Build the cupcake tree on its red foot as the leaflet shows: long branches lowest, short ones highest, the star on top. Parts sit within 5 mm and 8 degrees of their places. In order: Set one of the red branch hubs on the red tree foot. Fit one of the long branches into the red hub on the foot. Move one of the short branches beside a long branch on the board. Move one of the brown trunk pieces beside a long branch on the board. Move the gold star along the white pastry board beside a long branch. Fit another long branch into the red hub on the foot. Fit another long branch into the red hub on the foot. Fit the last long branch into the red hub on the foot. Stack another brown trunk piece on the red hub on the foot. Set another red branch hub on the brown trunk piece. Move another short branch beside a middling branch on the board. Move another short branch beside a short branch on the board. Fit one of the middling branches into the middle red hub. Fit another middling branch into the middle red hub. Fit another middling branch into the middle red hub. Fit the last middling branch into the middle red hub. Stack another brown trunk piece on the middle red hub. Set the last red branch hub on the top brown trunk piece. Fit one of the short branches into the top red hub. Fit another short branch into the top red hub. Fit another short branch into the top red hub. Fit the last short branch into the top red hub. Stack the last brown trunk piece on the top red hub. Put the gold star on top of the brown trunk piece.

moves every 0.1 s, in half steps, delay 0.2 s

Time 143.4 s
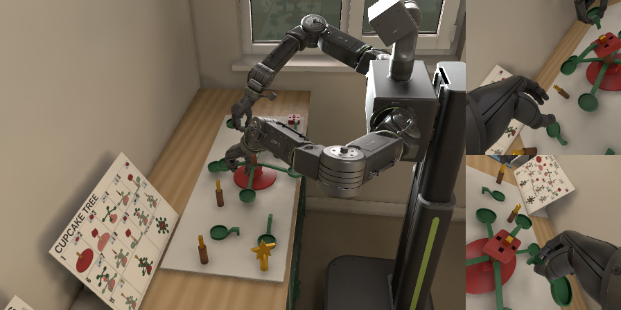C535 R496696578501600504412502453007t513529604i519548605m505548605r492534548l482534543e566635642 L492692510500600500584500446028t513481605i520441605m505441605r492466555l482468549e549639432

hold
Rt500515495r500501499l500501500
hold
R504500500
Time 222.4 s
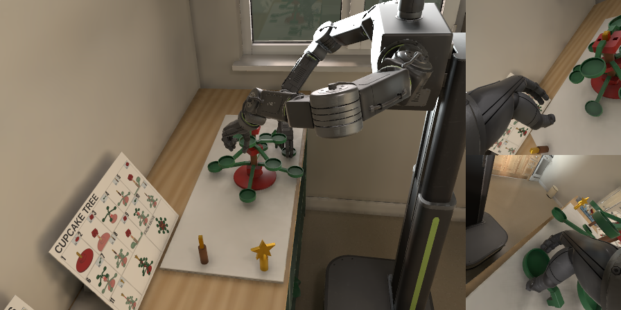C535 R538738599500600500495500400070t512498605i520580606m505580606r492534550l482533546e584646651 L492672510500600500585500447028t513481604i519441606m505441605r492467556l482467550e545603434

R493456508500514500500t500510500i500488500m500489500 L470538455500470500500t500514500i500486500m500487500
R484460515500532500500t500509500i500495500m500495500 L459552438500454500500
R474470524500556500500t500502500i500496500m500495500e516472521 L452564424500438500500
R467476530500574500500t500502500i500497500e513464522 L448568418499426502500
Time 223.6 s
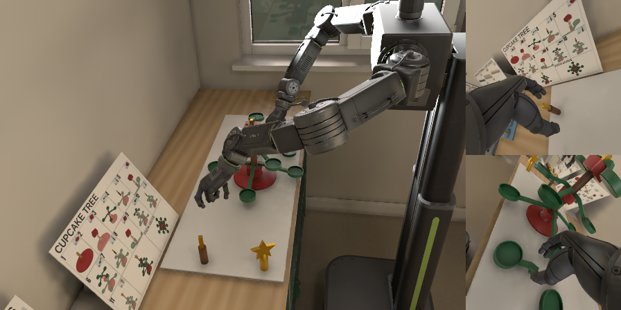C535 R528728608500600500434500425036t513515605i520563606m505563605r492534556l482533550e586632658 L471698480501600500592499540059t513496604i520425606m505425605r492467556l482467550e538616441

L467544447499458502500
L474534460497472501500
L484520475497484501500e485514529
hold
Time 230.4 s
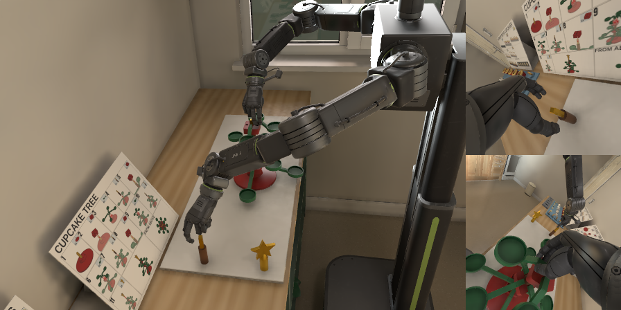C535 R509682563505600495475497403007t512530604i520549605m505550605r491536547l482535543e561621640 L461711466500600499568500574059t513496604i520425606m505425605r492467556l482467550e532625451

R504502501
hold
hold
Rt501508498i499496499m500497499
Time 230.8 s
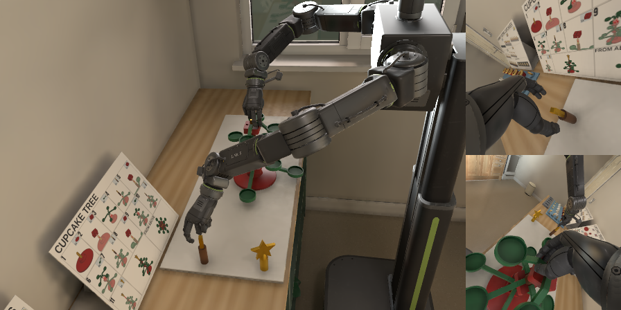C535 R509683563505600495475497403007t512530604i520549605m505550605r491536547l482535543e561621640 L461711466500600499568500574059t513496604i520425606m505425605r492467556l482467550e532625451

Rt499500500i500499500m500499500
R504500501t500499500i500501500m500501500
Rt500498500i500501500m500502500
Rt500498500i500502500m500503500
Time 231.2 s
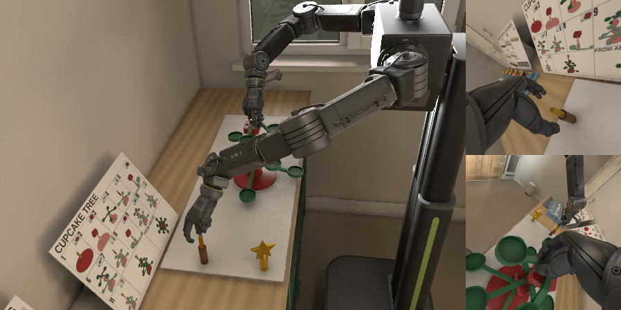C535 R509683563505600495475497403009t512529605i520550606m505550605r491536547l482535543e561621640 L461711466500600499568500574059t513496604i520425606m505425605r492467556l482467550e532625451

Rt500497500i500503500m500504500
Rt500490500i500508500m500510501r500500501l500500502
R502494501t500484500i500512500m500516500r500498505l500499503
R501478503t500483499m500516500r500499504l501498505
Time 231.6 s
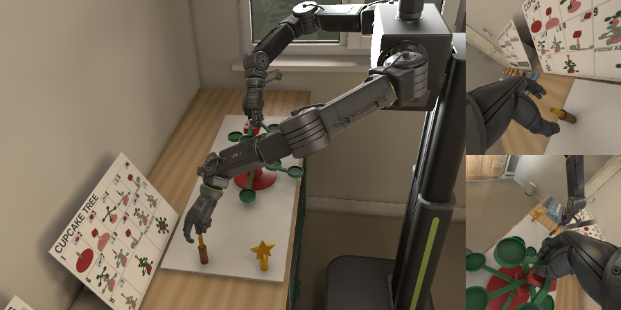C535 R509683563505600495475497403013t512527604i520552606m505553605r491536547l482535543e561621640 L461711466500600499568500574059t513496604i520425606m505425605r492467556l482467550e532625451

R500456504l500499503
R505428510500496500500t500498500m500499500r500500502
R509410521500490500500t500503501l500500501e508458514
R515422544500486500500r500500502
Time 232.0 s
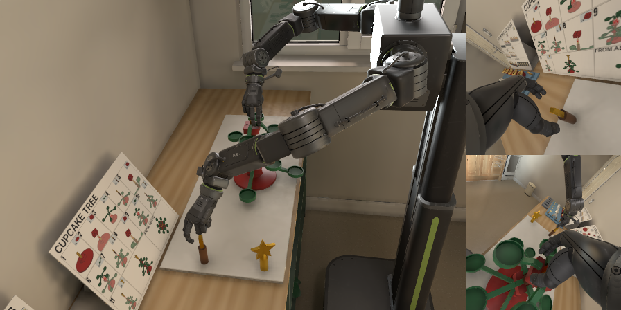C535 R509677564505600495475497403044t512510604i520564606m505569605r491535552l482533547e561619641 L461711466500600499568500574059t513496604i520425606m505425605r492467556l482467550e532625451

R523452571500484500500t500503500m500497500l501500501
R532498597502482501500r500500502l501500501
R537538619502476501500l500500501e557528552
R541568629502472501500l500500501e559536548
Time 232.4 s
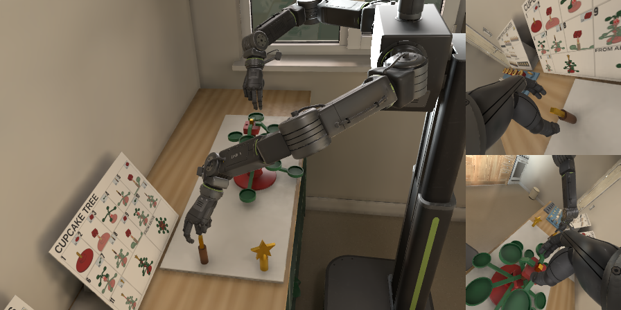C535 R512668573505600496483497401037t512515604i520564606m505564605r491535554l482533548e567615647 L461711465500600499568500574059t513496604i520425606m505425605r492467556l482467550e532625451

R542584633501468503500l500500501e555540540
R544592632503468503500r500499501e553540535
R544594632503466503500e544540525
R544594632503466503500e540538519
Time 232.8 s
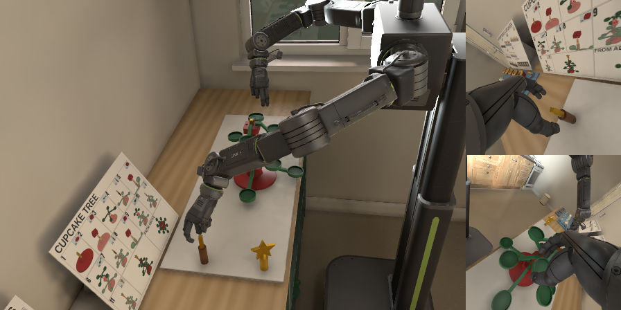C535 R517678592504600497498497400036t512515604i520564606m505563605r491534555l482533549e574620653 L461711466500600499568500574059t513496604i520425606m505425605r492467556l482467550e532625451

R542594631503466503500e534538513
R542600627503468503500e521536506
R540608620503468503500
R536616603501470503500
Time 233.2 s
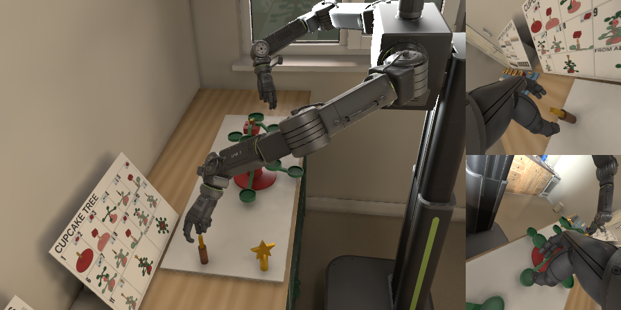C535 R524696616502600499519498402036t512515604i520564606m505563605r491533556l482533549e583627658 L461711466500600499568501574059t513496604i520425606m505425605r492467556l482467550e532625451

R530622584501474503500
R522618560501480503500
R516608538504484501500
R512586519504488501500
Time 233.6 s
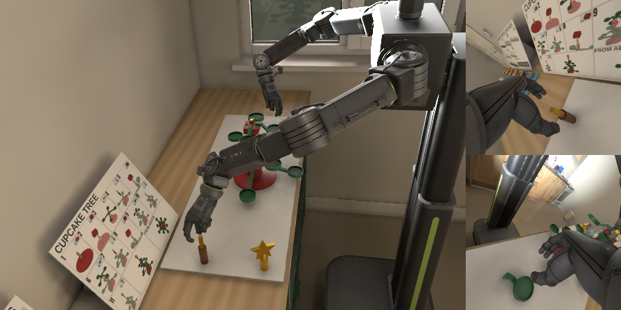C535 R529715631501600498534498406036t512515604i520564606m505563605r491533556l482533549e583636655 L461711466500600499568501574059t513496604i520425606m505425605r492467556l482467550e532625451

R507564509e476532467
R506538502
hold
hold
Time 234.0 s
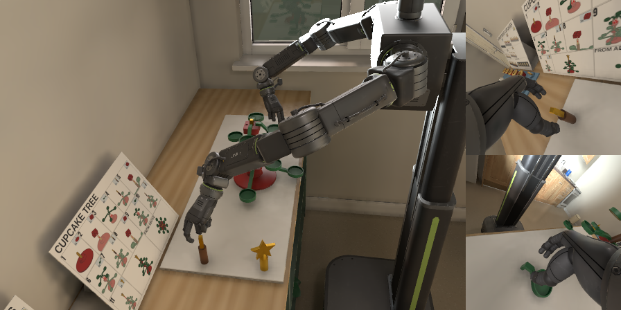C535 R530726634500600499538499408036t512515604i520564606m505563605r491533556l482533549e580642651 L461711466500600499568501574059t513496604i520425606m505425605r492467556l482467550e532625451

hold
hold
R502508501t500502500i500496499m500498500
R504518500499500502500t500504500i500494499m500496500
R504528500i500495500m500496500
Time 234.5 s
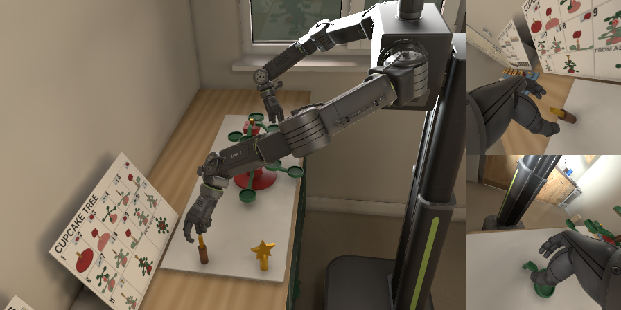C535 R530728634500600500538500408036t512515604i520564606m505563605r491533556l482533549e579643649 L461711466500600499568501574059t513496604i520425606m505425605r492467556l482467550e532625451

R504532500t500504500i500496500m500496500
R503528499t500504500i500497500m500496500
R503522499502500501500i500496500m500496500
Rt500504500i500496500m500496500
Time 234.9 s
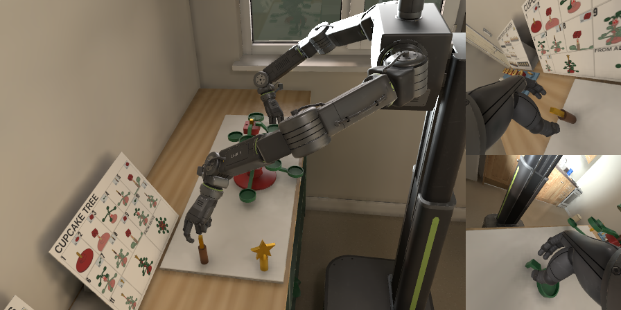C535 R530732634500600499538500408028t512518604i520558605m505559605r491533556l482533549e578645648 L461711466500600499568501574059t513496604i520425606m505425605r492467556l482467550e532625451

Rt500504500i500496500m500496500
R503500499t500504500i500496500m500496500
Rt500504500i500496500m500496500
Rt500504500i500496500m500496500
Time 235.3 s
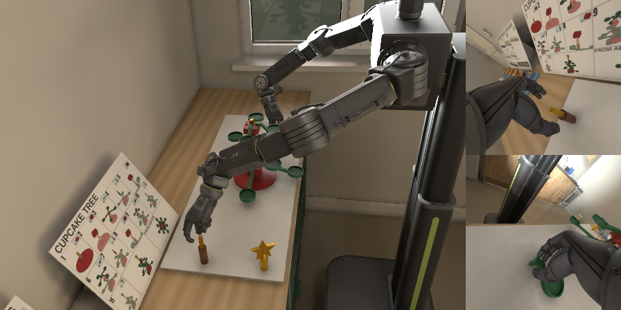C535 R530735634499600500538500408019t513523604i520554605m505554605r491533556l482533549e577647646 L461711466500600499568501574059t513496604i520425606m505425605r492467556l482467550e532625451

Rt500504500i500496500m500496500
Rt500504500i500496500m500496500
Rt500499500i501500500
Rt500505498i500498499m500498499
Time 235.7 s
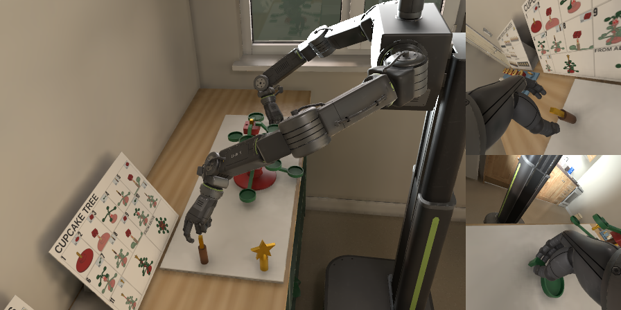C535 R530735634499600500538500408010t513527605i520549606m505549605r491533556l482533549e577647646 L461711466500600499568501574059t513496604i520425606m505425605r492467556l482467550e532625451

Rt501511496i499496498m500496497r500500498l501500498
R502488501t502516495i498493498m500495497
R503466499r500500497
R503432499500504500500i499493498m500494498l501500498
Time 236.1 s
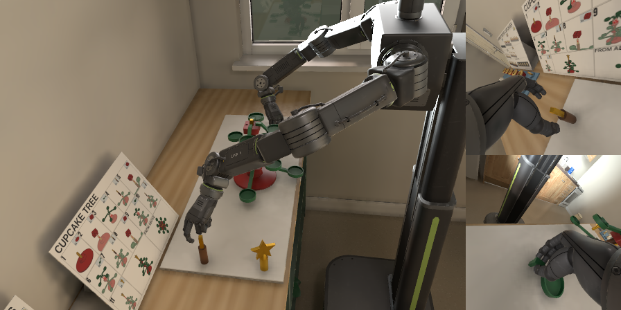C535 R530735634499600500538500408008t513528604i520549605m505549605r491533554l482533548e577647646 L461711466500600499568501574059t513496604i520425606m505425605r492467556l482467550e532625451

R502396501499508502500t501513496m500493497r500500498e531436553
R503368499499514502500i499492497r500500498l500500498e538422559
R499348497499518502500r500500498l500500498
R488340487498522499500
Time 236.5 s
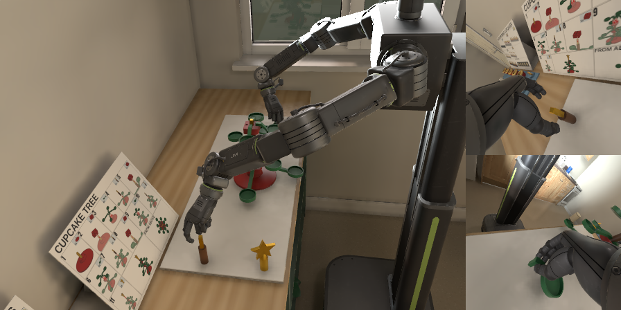C535 R530723634499600501536501407008t513529604i520549606m506549605r491533552l483533546e581641651 L461711466500600499568500574059t513496604i520425606m505425605r492467556l482467550e532625451

R469342473498524499500i498493497r500500498l500501498
R444358455498526499500
R417384437498528499500e453460482
R399410417498528499500i499494498r500501498l500501499
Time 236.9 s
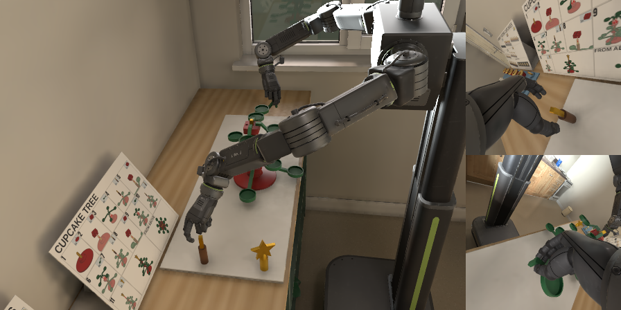C535 R527698631498600501524501403008t513528604i520548605m506549605r492533550l482534544e588628660 L461711466500600499568501574059t513496604i520425606m505425605r492467556l482467550e532625451

R387432402499528502500
R392446389499530502500
R405452377501530503500e418482439
R426454361501530503500
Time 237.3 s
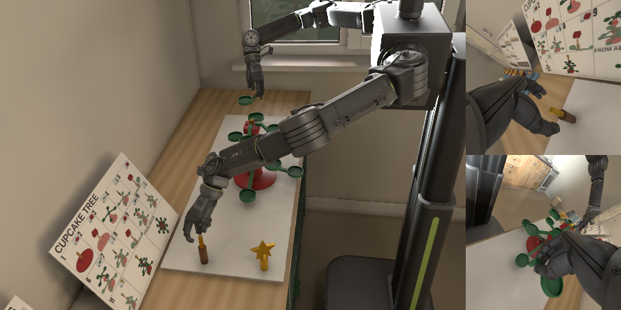C535 R510683618498600501508501400008t513529604i520548605m506549605r492534548l482535543e578623655 L461711466500600499568501574059t513496604i520425606m505425605r492467556l482467550e532625451

R450456351500528504500
R473458345499526504500
R490462345499522504500e453476450
R501472355499520502500r500501499e460476453
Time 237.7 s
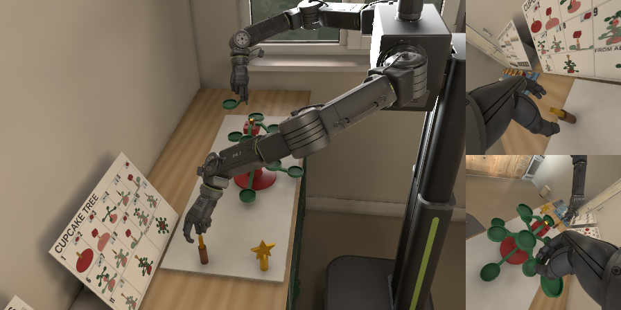C535 R497675592498600502490502401008t513529604i520548605m506549605r492534548l482535543e564619644 L461711466500600499568500574059t513496604i520425606m505425605r492467556l482467550e532625451

R508486372499516502500e459478450
R508502400e469490458
R506516432497506501500
R505520463497504501500
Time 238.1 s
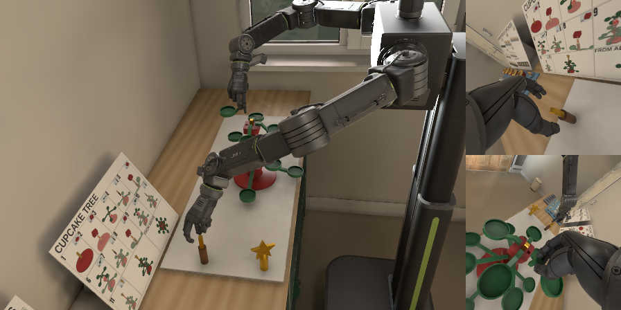C535 R496672570498600503480502402008t513529604i520548605m506549605r492535547l482535543e558615637 L461711466500600499568500574059t513496604i520425606m505425605r492467556l482467550e532625451

R504514484r500501500
R504506495499502502500
hold
hold
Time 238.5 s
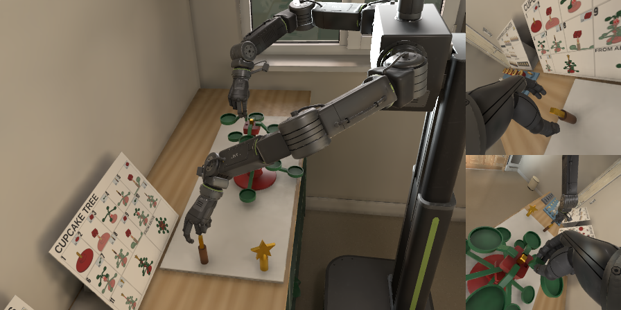C535 R497675565498600502479502402008t513529604i520548605m506549605r492535547l482535543e556616635 L461711465500600499568500574059t513496604i520425606m505425605r492467556l482467550e532625451

hold
R503504503495502502500
R504508506492506503500
R504514506
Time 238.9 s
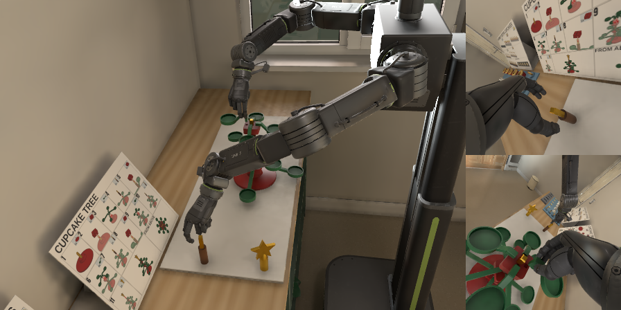C535 R496675565497600502478501402008t513529604i520548605m506549605r492536547l482535543e557616635 L461711465500600499568500574059t513496604i520425606m505425605r492467556l482467550e532625451

R505516504496504500500
R503516503
R504514501
R502512501
